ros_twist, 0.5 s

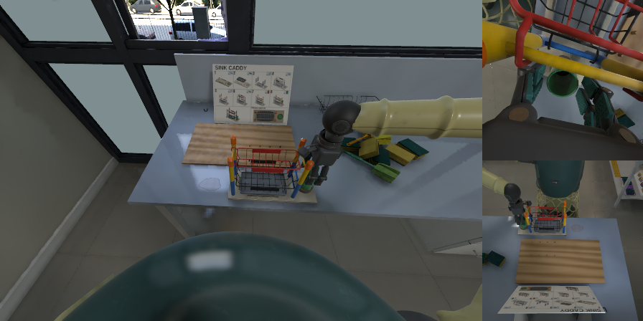R 506 -180 107, -1 0 -100, 99 12 -1, 66. Camera 127 12 577, 64 11 -76, 16 -99 0

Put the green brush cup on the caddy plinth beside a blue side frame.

twist: {linear: {x: 0.007, y: -0.052, z: 0.171}, angular: {x: 0.00, y: 0.00, z: 0.00}}
gripper: {position: 0.066}
